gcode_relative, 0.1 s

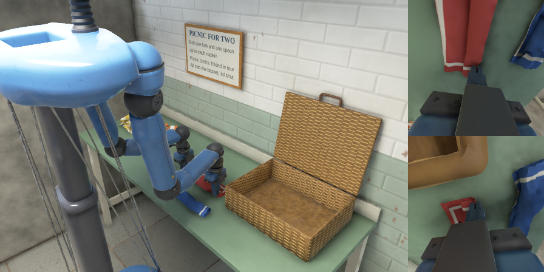R 447 -122 847, 0 0 -100, -100 0 0, 3. L 446 111 847, -1 0 -100, -100 0 1, 2. Base. Camera -353 -995 1772, 57 67 -47, 75 -66 -3

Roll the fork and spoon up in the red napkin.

T1 G91 G1 X2.2 Y-0.7 Z4.1 A0.0 B0.0 C0.0 S3.6
T2 G91 G1 X2.6 Y-0.6 Z2.9 A0.0 B0.0 C0.0 S3.6
